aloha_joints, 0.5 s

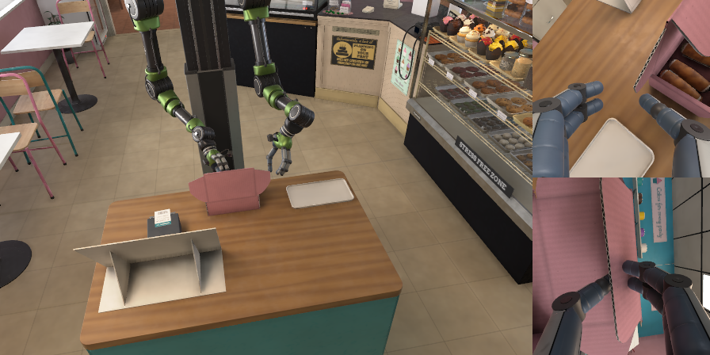R joints -33 -11 87 -35 -25 40, 539 5 181, 95 30 11, -11 -1 99, 2, tips 0 -7 144, 12 10 146, -12 14 147. L joints 13 10 89 38 -111 12, 577 205 183, 54 -37 -76, -79 -53 -30, 42, tips 0 30 145, 12 -29 147, -12 -29 147. Torso joints 782. Base. Camera 1808 10 1123, -78 10 -62, 16 99 -4
[0.235, 0.169, 1.551, 0.671, -1.931, 0.204, 0.33, 0.000, 0.030, 0.145, 0.012, -0.029, 0.147, -0.012, -0.029, 0.147, -0.582, -0.195, 1.516, -0.609, -0.432, 0.697, 0.02, 0.000, -0.007, 0.144, 0.012, 0.010, 0.146, -0.012, 0.014, 0.147, 0.782, 0.000, 0.000, 0.000]

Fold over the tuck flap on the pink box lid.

[0.235, 0.170, 1.552, 0.672, -1.932, 0.205, 0.33, 0.000, 0.030, 0.145, 0.012, -0.029, 0.147, -0.012, -0.029, 0.147, -0.582, -0.194, 1.516, -0.607, -0.434, 0.695, 0.00, 0.000, 0.001, 0.139, 0.012, 0.001, 0.142, -0.012, -0.009, 0.137, 0.781, 0.000, 0.000, 0.000]
